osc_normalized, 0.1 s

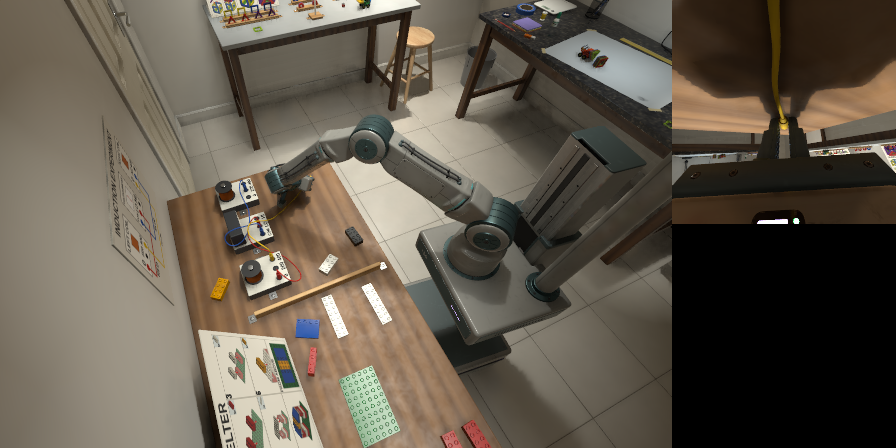R 441 -492 16, -52 -53 -67, 72 -70 0, 11. Base. Camera 597 372 957, -17 -55 -82, -96 29 0

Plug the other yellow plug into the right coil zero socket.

[0.001, -0.001, 0.013, 0.000, 0.000, 0.000, 0.99, 0.000, 0.000, 0.000]
